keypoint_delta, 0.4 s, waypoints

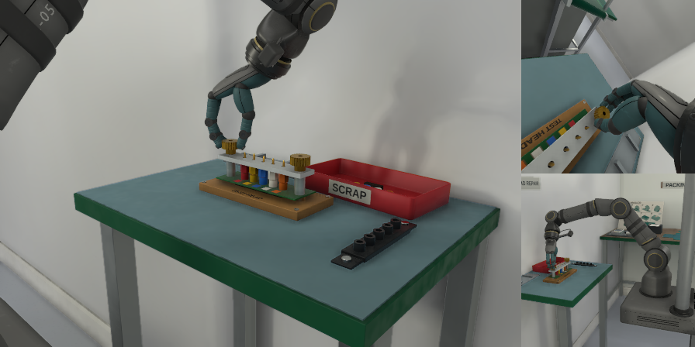R -43 133 649, 0 100 0, -88 0 47, 19, tips 13 23 105, 20 55 105, 6 55 105. Base. Camera 206, 0 27 96, 100 0 0

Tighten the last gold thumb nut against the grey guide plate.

R499500500473501495527501505t501513497i499493498m500496498 B500500500
